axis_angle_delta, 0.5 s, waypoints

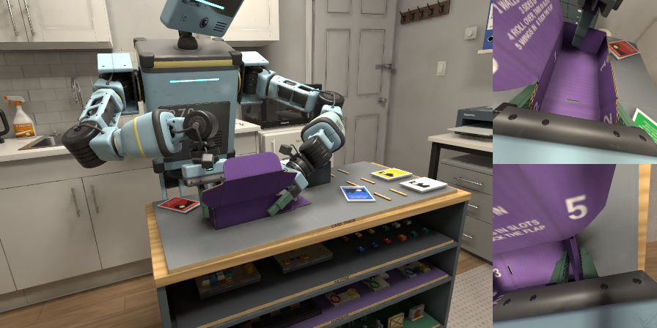R 534 -77 43, 15 -1 -99, 4 -100 1, 22. L 516 65 27, 3 -83 -55, -100 -3 -1, 106. Base. Camera 1167 -229 343, -89 35 -28, 38 92 -5

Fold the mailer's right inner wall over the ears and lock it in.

right position: 0.0 0.9 4.5; rotation: -0.97 0.18 -0.13 4.8; gripper: 2.2
left position: -0.1 0.0 -0.2; rotation: 0.51 0.69 -0.52 0.3; gripper: 10.3
base: 0.0 0.0 0.0
